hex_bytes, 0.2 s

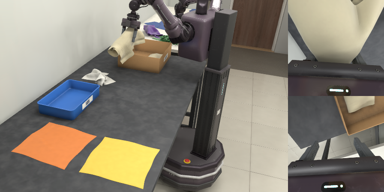R 289 673 2347, 0 100 0, -83 0 56, 90. L -67 601 1971, -15 97 -21, 89 4 -46, 67. Base. Camera 845, 3 45 89, 100 -6 0

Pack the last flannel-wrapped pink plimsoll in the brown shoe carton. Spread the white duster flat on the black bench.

8008008008008008002DE8008008008008008007B17E87F57BC
